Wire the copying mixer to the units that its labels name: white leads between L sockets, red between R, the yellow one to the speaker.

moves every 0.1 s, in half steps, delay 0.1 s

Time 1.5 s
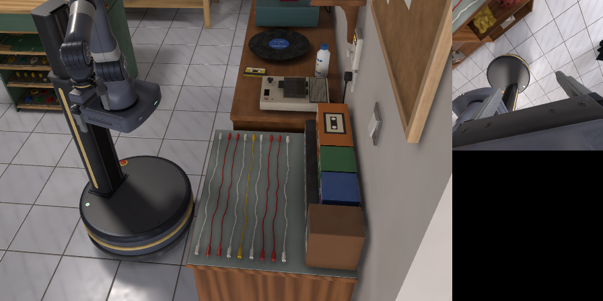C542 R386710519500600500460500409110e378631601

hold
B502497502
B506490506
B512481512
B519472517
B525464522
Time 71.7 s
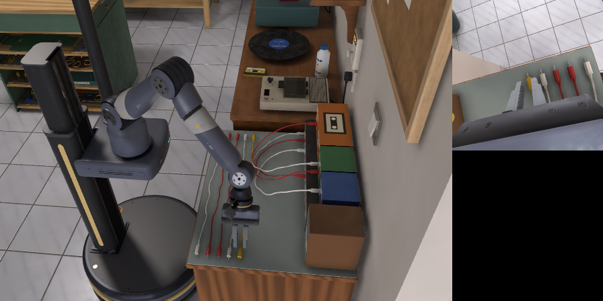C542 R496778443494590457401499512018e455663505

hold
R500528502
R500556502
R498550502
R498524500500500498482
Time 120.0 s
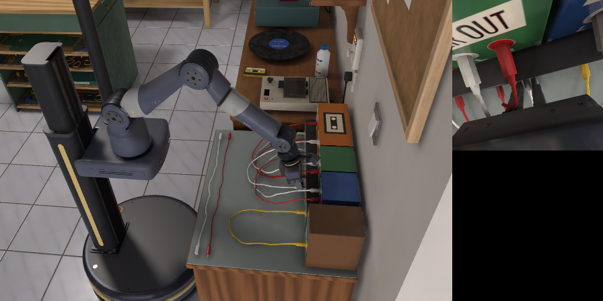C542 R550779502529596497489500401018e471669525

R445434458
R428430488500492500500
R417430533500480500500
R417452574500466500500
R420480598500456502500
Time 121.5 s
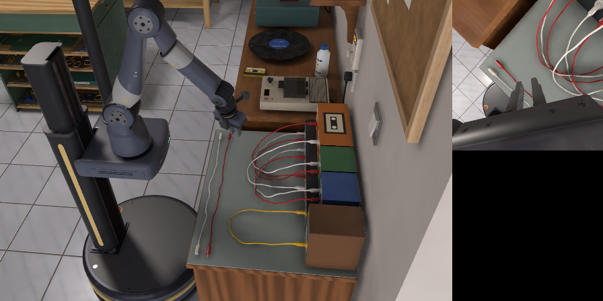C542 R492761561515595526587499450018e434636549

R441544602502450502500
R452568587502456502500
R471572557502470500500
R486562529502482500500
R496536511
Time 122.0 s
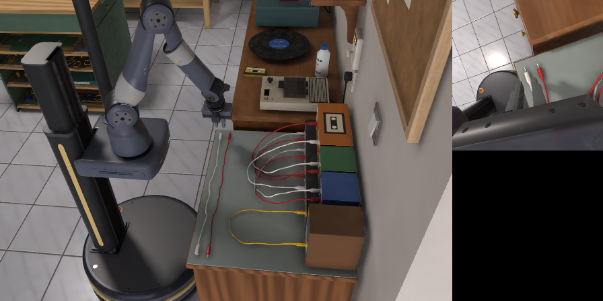C542 R480774582504595530599500485018e443641558

R500514502500498500500
hold
hold
R500530500
R500556500
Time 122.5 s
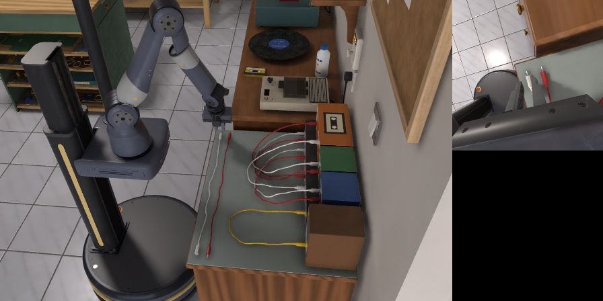C542 R480779584503595530599500488018e448644559

R500548498
R500522498500500500482
R500508498
hold
hold
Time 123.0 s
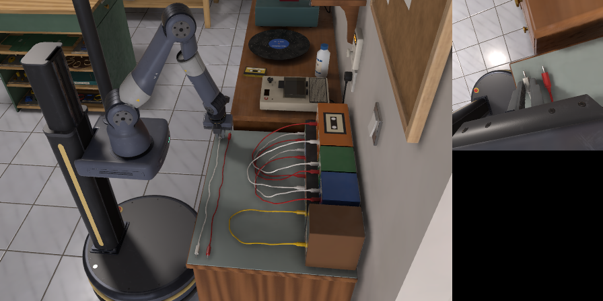C542 R480788584503595530599501488012e456650561

R500496498
R503474493500506500500
R510446490500516500500
R538424486500532500500
R570418484500550500500
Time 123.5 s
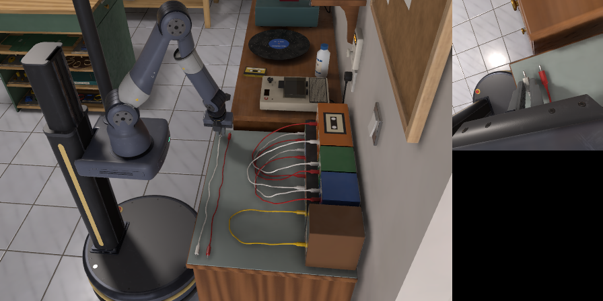C542 R481782583505595530598501483012e451646560

R599430484500562500500
R618452486500570500500
R626466489500574500500
R625472491500576498500
R625474491500576498500
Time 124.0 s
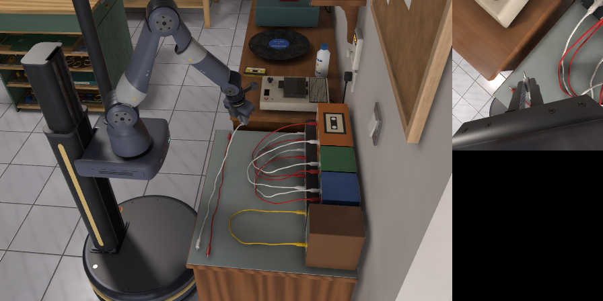C542 R508766579520595522573501432012e447643557

R627474490500576498500
R624474489500574500500
R622474489500570500500
R620480490500562498500
R616488489502552498500
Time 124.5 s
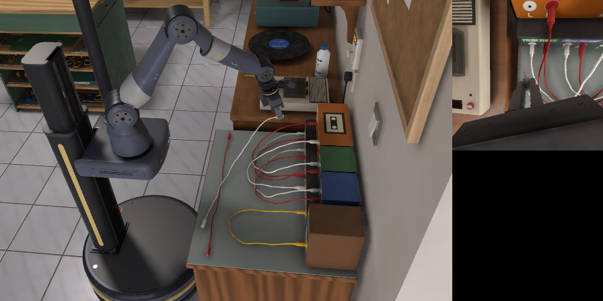C542 R543760576529596504514500401012e459653561

R592502489502532498500
R562512492500512498500
R529510494500504498500
R507502496
hold
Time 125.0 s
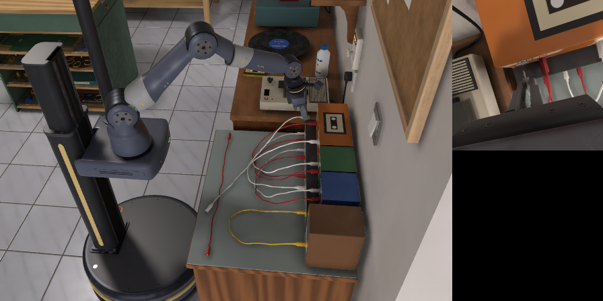C542 R564761574530595495488499401012e472667563

hold
R506496499
R514492497502498502500
R516494497
R515496495
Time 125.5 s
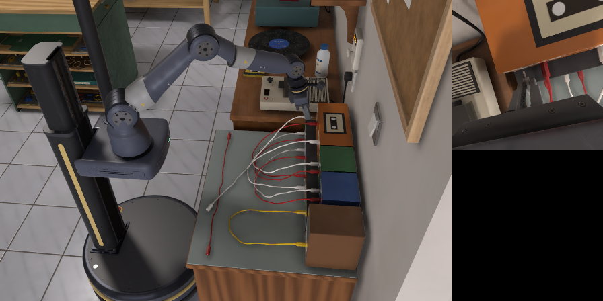C542 R567760574530595497489500401012e473668562

R516498497
R518496496500500498500
R518496498499500496500
R518496498499500494500
R520496498
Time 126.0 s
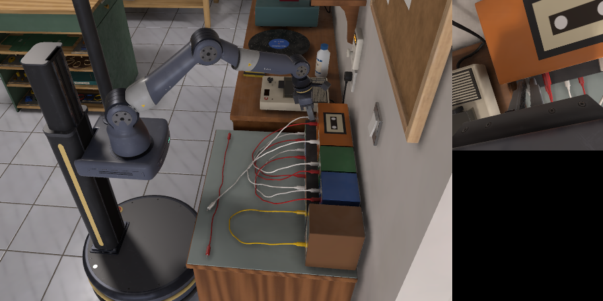C542 R570760573529596496488499401012e476672562

R518496498
R516496499
R514496499
R506496499501500496500
R496496501502500498500
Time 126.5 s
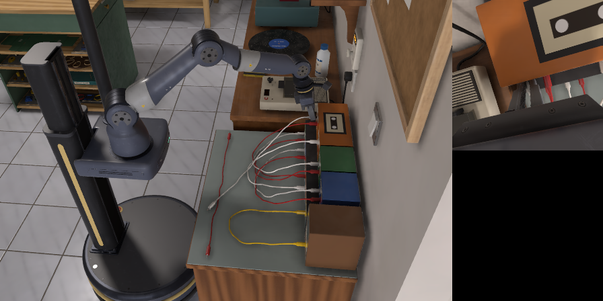C542 R571760573529596496488499401012e477674562

R494496501
R494496501500500500500
hold
hold
R496496501500498500510
R496496501500498500506
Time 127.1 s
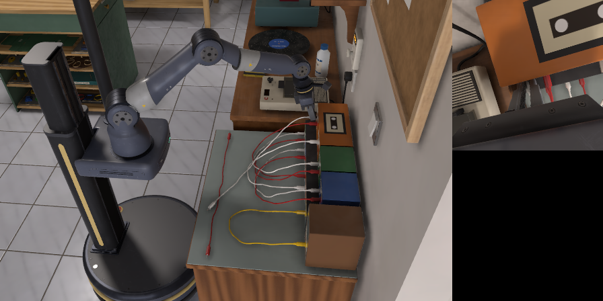C542 R571760573529595496488499401012e476672562

hold
hold
R495494497
R485474499
R467456501
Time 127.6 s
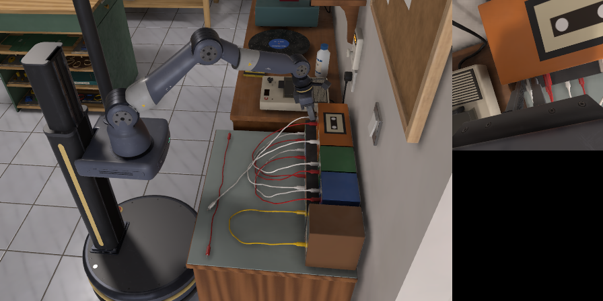C542 R570759573529596496489499401018e476672562

R431464500500504500500
R396484491500510500500
R386502462500526500500
R395512434500544500500
R401520416500556502500
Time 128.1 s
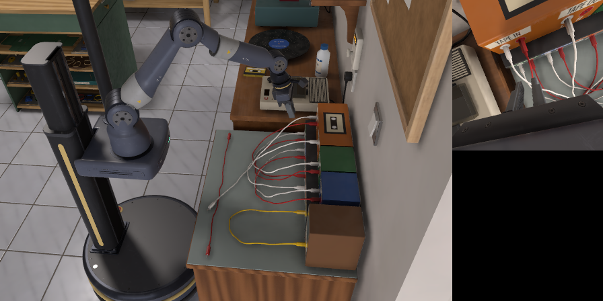C542 R548754569529595492475500403018e462655561

R406520407500564500500
R409520404500568500500
R409522404500570500500
R409522404500574500500
R409520404500574500500
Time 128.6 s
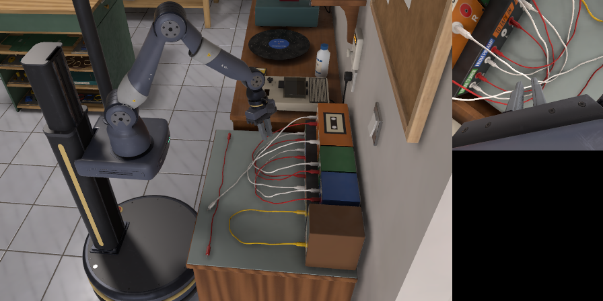C542 R522760544520595477424500435018e451646554

R409520404498574502500
R409520406498574502500
R411522406498574500500
R411522406498572500500
R409522406500568500500
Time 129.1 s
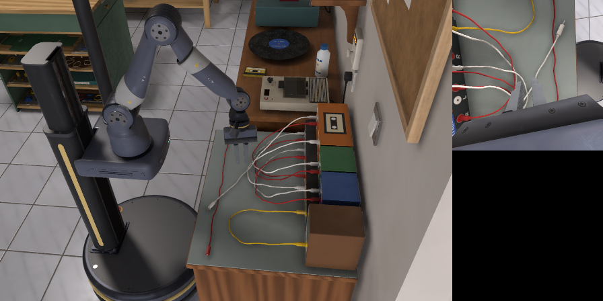C542 R496766516498595469400500506018e447643542

R410522408500566500500
R415528411498560500500
R422534418498550500500
R442540438498534502500
R466540462498520500500
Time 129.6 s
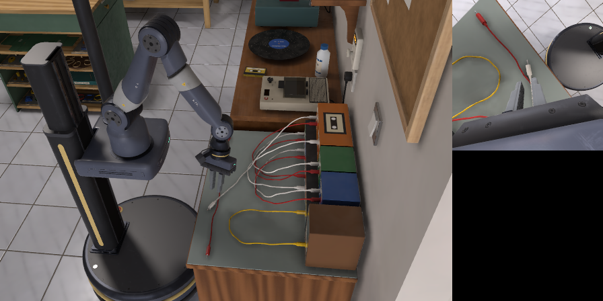C542 R475774496484595474414500551018e446644530

R484526481
R495508495500502500500
hold
hold
R500498500
hold
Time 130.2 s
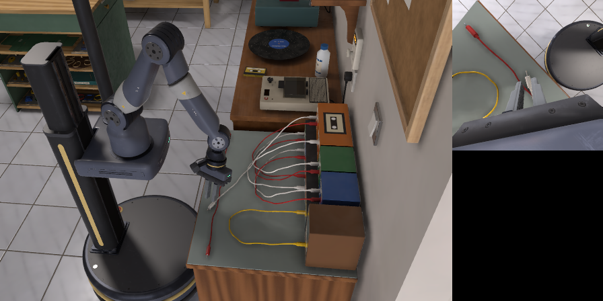C542 R472778492482595474417500556018e449647525

R498514500
R496544501
R496554503500502500500
R498536502
R500514500500500500482
R500504500
